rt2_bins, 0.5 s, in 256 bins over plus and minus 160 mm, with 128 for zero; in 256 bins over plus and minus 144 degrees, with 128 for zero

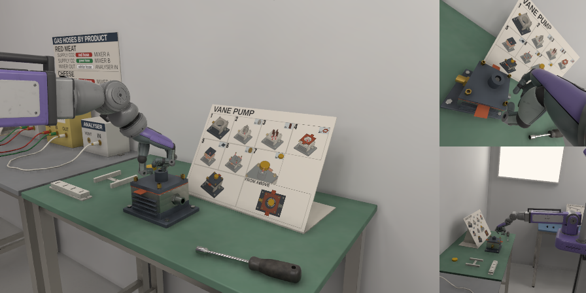R 654 64 950, -1 -1 -100, 99 -13 -1, 7, tips 18 29 104, 18 66 106, 6 36 86, -9 31 78, -18 32 70. Base. Camera 194 -651 1235, 67 70 -25, 72 -69 -1

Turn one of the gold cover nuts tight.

0 128 128 124 128 128 171 245 128 130 128 128 124 126 128 128 126 128 128 127 128 128 127 128 128 128
